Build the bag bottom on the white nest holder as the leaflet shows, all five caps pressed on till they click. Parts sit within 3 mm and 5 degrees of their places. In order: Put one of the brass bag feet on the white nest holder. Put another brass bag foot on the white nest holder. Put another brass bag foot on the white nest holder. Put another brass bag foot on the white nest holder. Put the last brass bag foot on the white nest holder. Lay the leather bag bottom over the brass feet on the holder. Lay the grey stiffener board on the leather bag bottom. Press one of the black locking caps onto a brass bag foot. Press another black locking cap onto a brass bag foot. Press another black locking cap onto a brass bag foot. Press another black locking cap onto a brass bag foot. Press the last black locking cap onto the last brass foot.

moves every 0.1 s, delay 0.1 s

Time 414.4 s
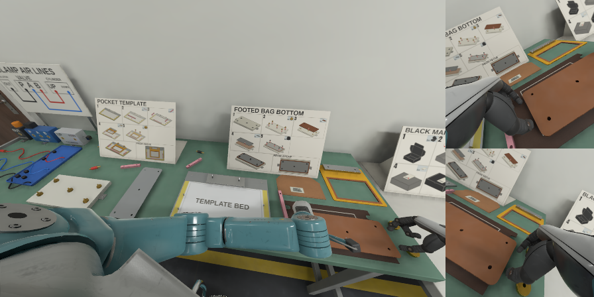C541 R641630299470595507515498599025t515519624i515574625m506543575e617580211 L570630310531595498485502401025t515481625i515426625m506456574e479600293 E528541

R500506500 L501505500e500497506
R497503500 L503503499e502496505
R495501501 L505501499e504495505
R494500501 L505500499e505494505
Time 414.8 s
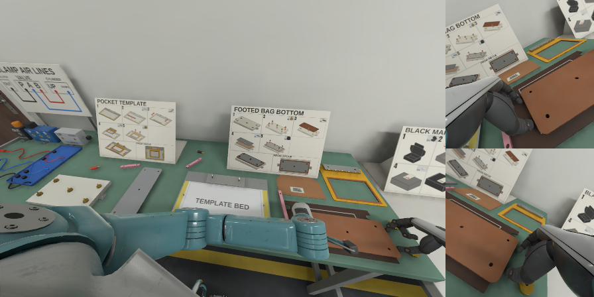C541 R640632299470595507515498599025t515519624i515574625m506543575e616581211 L570632310531595498485502401025t515481624i515426625m506456574e479599295 E528541

R495500501 L505500499e504494505
R496500500 L504500500e504494505
R497500500 L504500499e503495505
hold
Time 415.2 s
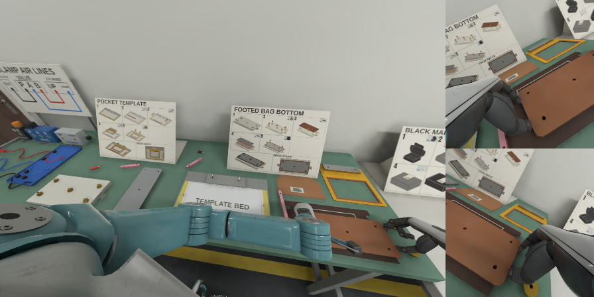C541 R638632299470595507515498599025t514520624i515575625m506543575e616581210 L572633309530595498485502401025t514481624i515426625m506456574e482596298 E528541

Lt502500500
Lt503500500
L502500500500500499500
Rt502499501
R497496501 L501495500t504500500i501500500e501497503
R496487502t503499500i501499500 L500487500e502491511
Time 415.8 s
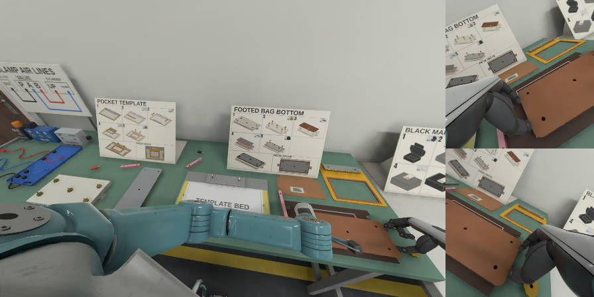C541 R638632299470595507515498599025t514519624i515575625m506543575e616581210 L572632310531595497485502401025t513481624i515426625m506456574e481596298 E528541

R490480506t503500500 L494480504e498486520
R479478513 L484477511t504500500e489485528
R468479517t503500500 L472478515e478491527
R459481516t504500500 L464480515t504500500e469497523
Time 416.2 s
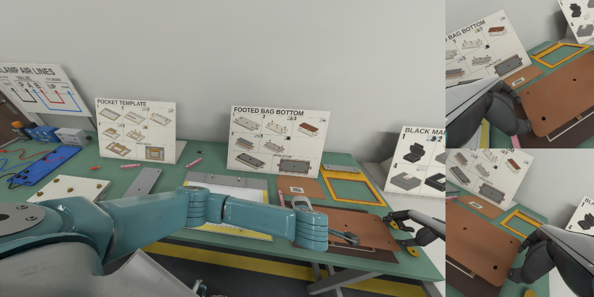C541 R631623303470595507515498599025t514519624i515574625m506543575e617579210 L565624313531595498486502401025t514481624i515426625m506456574e476591309 E528541

R453483512 L459482511e464500518
R450487507 L455486506t504500501i500499500e462501514
R452491503 L456490501
R455495499 L460494498
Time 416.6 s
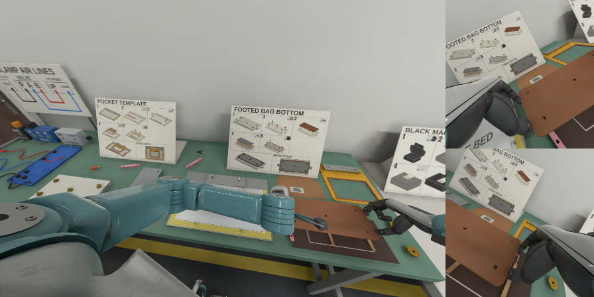C541 R613618307471595507515498599025t514519624i515574625m506543575e617581208 L546618317531595498485502401025t515481625i515425625m506456574e460591315 E528541

R462498496t504500500 L467497496t505500500
R470499495 L475499494
R479500496 L484499495i501500500
hold
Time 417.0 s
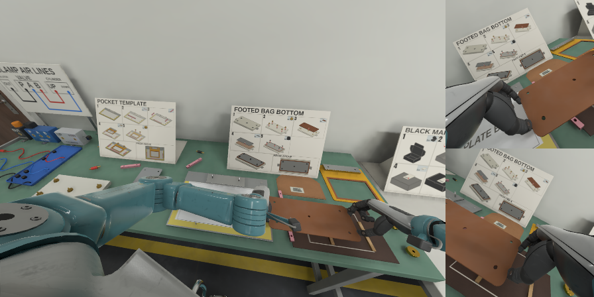C541 R602617305471595507515497599025t515519624i515574625m506543575e616582206 L535617315531595498485502401025t515481624i515425625m506456574e451592316 E528541

hold
hold
Rt505500500 L502499499
B500501500
B499502500
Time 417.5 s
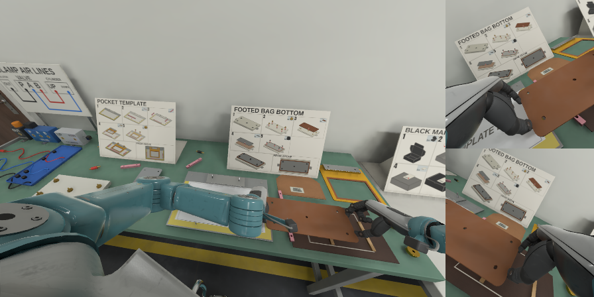C541 R601617305470595507515498599025t515519624i515574625m506543575e616582206 L534617315531595498485502401025t515481624i515425625m506456574e450592316 E528541

R496500501 B499504500
Rt504500501 B498505500
B498506500
Li500501500 B498508500
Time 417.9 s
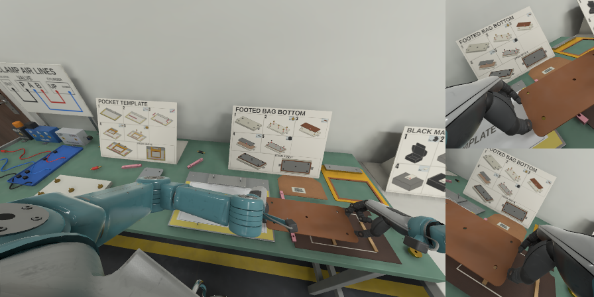C541 R601617305470595507515498599025t515519624i515574625m506543575e616582206 L534617315531595497485502401025t515481624i515425625m506456574e450592316 E528541

Rt505500500 B497509500
B497509500
Lt505500500 B497509500
B497509500
